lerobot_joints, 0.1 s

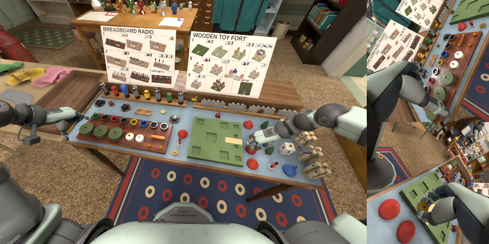R joints 137 66 26 107 41 -40 -135, 393 -302 858, -1 0 -100, 0 100 0, 17, tips 13 24 104, 20 54 106, 5 54 105, -9 36 47. L joints 150 11 -58 116 -62 -18 -54, 402 385 976, 0 0 -100, -86 50 0, 61, tips 12 11 103, 13 -89 104, 5 -36 62, -9 -34 55. Torso joints 670. Base. Camera 125 0 1397, 59 1 -80, 2 -100 0
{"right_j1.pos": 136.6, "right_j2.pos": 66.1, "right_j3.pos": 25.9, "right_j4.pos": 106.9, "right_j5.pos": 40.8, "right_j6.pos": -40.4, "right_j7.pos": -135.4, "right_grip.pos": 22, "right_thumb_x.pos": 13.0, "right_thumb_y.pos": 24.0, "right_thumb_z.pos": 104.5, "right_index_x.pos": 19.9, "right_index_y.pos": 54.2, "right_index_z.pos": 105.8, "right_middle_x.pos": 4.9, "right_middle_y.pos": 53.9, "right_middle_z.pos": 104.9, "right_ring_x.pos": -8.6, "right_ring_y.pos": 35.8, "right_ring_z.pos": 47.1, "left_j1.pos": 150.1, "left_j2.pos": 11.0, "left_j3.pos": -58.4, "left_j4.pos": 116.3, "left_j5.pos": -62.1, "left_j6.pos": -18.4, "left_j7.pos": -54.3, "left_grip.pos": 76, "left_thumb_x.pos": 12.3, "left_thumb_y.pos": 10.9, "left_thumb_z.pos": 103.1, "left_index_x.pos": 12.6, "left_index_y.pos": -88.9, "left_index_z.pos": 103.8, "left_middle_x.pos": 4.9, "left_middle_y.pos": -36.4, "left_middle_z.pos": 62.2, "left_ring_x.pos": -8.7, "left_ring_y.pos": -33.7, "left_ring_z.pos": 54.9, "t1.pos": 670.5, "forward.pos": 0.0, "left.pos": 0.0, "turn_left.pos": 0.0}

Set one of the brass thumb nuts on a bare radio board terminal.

{"right_j1.pos": 136.6, "right_j2.pos": 66.2, "right_j3.pos": 25.9, "right_j4.pos": 106.9, "right_j5.pos": 40.9, "right_j6.pos": -40.4, "right_j7.pos": -135.4, "right_grip.pos": 3, "right_thumb_x.pos": 14.4, "right_thumb_y.pos": 39.0, "right_thumb_z.pos": 100.3, "right_index_x.pos": 18.5, "right_index_y.pos": 45.0, "right_index_z.pos": 103.3, "right_middle_x.pos": 4.6, "right_middle_y.pos": 47.3, "right_middle_z.pos": 102.2, "right_ring_x.pos": -8.6, "right_ring_y.pos": 35.1, "right_ring_z.pos": 47.3, "left_j1.pos": 150.2, "left_j2.pos": 10.9, "left_j3.pos": -58.5, "left_j4.pos": 116.3, "left_j5.pos": -62.1, "left_j6.pos": -18.4, "left_j7.pos": -54.4, "left_grip.pos": 76, "left_thumb_x.pos": 12.4, "left_thumb_y.pos": 10.8, "left_thumb_z.pos": 103.2, "left_index_x.pos": 12.6, "left_index_y.pos": -89.8, "left_index_z.pos": 103.7, "left_middle_x.pos": 4.9, "left_middle_y.pos": -36.4, "left_middle_z.pos": 62.3, "left_ring_x.pos": -8.7, "left_ring_y.pos": -33.7, "left_ring_z.pos": 54.6, "t1.pos": 670.5, "forward.pos": 0.8, "left.pos": 9.3, "turn_left.pos": -0.2}
